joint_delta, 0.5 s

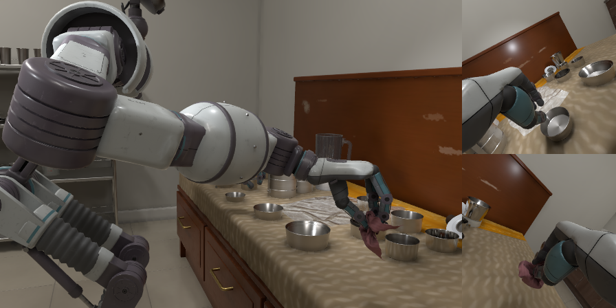R joints 40 78 -26 126 -3 -61 89, 689 -472 756, 47 -18 -86, 81 -31 51, 0, tips 19 39 152, 29 57 153, 6 58 153. L joints 38 60 -39 140 -10 -50 63, 566 161 689, 45 -14 -88, -84 26 -47, 14, tips 22 -41 154, 29 -75 155, 5 -75 155. Torso joints 288. Base. Camera 278 -1213 1012, 14 98 -16, 99 -14 1

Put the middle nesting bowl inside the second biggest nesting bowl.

Rt506525491i499485493m501493496 L496476471448490517497499t500500500i500500500m500500500 B500500500
